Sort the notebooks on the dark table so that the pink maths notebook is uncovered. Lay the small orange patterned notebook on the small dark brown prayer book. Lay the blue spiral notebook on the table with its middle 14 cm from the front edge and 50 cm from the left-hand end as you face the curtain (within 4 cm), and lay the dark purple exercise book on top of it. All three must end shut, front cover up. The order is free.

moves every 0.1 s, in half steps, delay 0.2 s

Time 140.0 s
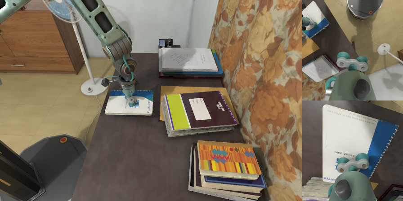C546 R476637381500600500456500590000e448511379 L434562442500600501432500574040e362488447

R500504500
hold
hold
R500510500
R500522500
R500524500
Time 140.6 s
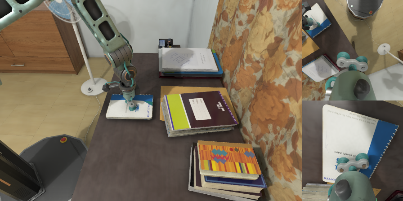C546 R476640381500600500456500590000e449514379 L434561442500600501432500574040e362488447

R500518500
hold
hold
hold
R500508498500502500530
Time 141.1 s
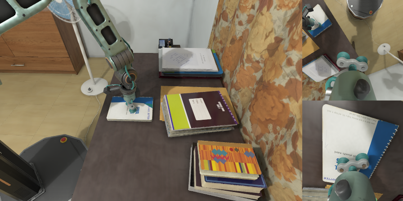C546 R476644381500600500456500590000e450517380 L433561442500600501432500574040e362488447

hold
hold
hold
hold
hold
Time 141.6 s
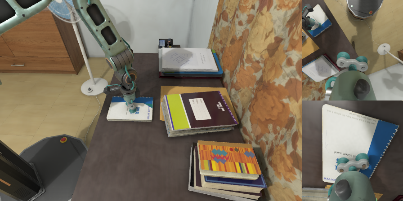C546 R476644381500600500456500590040e450518380 L434561442500600501432500574040e362488447

R500498500
R498486500500500500500
R498468500
R500442498
R500416500
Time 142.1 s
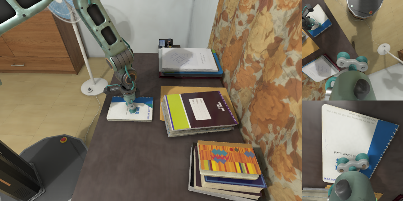C546 R476643381500600500457500590040e450516380 L434561442500600501432500574040e362488447

R504400498e463420485
R512398495
R535404491
R557418485
R580444478
